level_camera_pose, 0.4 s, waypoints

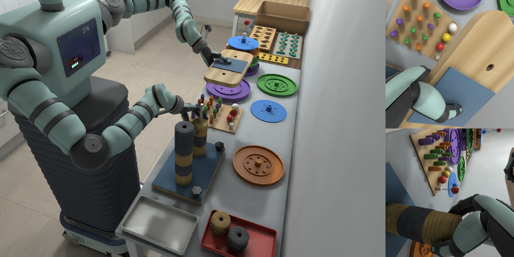R 50 638 725, 54 76 -36, 56 0 83, 48, tips 12 10 104, 17 70 105, 3 70 105. L 157 492 913, 88 0 -47, 0 -100 0, 15, tips 12 -26 104, 17 -53 106, 3 -54 105. Base. Camera 787, 3 67 74, 100 -4 0
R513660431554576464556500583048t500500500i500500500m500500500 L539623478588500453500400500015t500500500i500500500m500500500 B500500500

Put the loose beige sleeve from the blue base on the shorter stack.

R513660431553577464555500583036t501499500i500501501 L539623478588500453500400500000t501486495i500511496m500506498
